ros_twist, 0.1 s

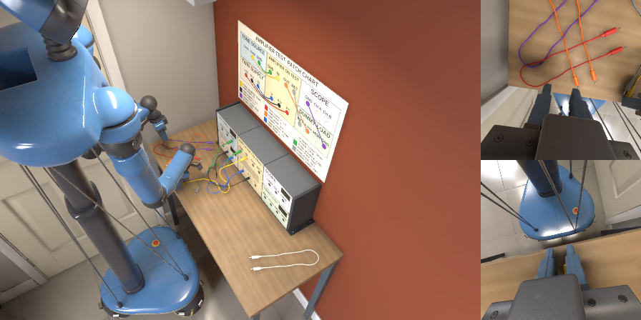R 266 37 18, -39 1 -92, 5 100 -1, 18. L 315 258 151, 14 0 -99, -1 -100 0, 30. Base. Camera 19 -981 1318, 35 57 -74, 85 -52 0

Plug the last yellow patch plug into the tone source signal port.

right_twist: {linear: {x: -0.011, y: -0.031, z: -0.006}, angular: {x: 0.00, y: 0.00, z: 0.00}}
right_gripper: {position: 0.018}
left_twist: {linear: {x: 0.000, y: 0.000, z: 0.000}, angular: {x: 0.00, y: 0.00, z: 0.00}}
left_gripper: {position: 0.030}
cmd_vel: {linear: {x: 0.000, y: 0.000}, angular: {z: 0.00}}
